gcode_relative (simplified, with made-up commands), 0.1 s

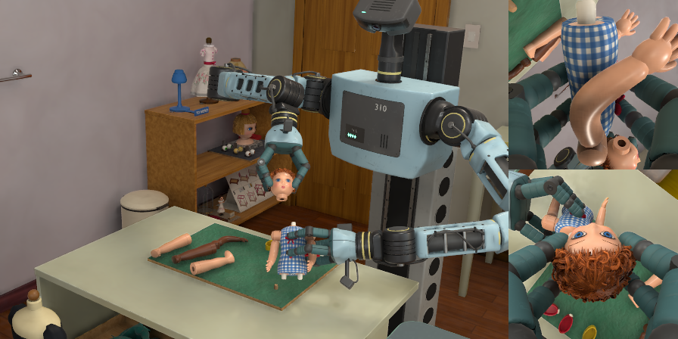R 485 45 242, 42 40 -81, 76 -65 7, 39, tips 19 -26 129, 19 29 130, -19 30 131, -19 -28 131. L 513 119 124, 55 -82 -16, 67 32 67, 29, tips 19 22 130, 19 -22 131, -19 -20 130, -19 26 130. Base. Camera 1448 972 733, -65 -69 -32, -73 68 2

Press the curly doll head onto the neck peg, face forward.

T1 G91 G1 X-0.2 Y5.9 Z-1.9 A2.7 B1.3 C-3.2 S23.5
T2 G91 G1 X0.0 Y0.0 Z0.0 A0.0 B0.0 C0.0 S13.8
